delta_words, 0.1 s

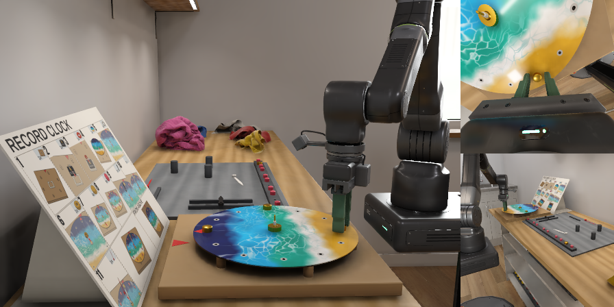R 206 283 773, 0 100 0, 48 0 88, 30. Base. Camera 344, 0 19 98, 100 0 0

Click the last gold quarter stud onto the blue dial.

R left 1 up 13 away 5 B500500500
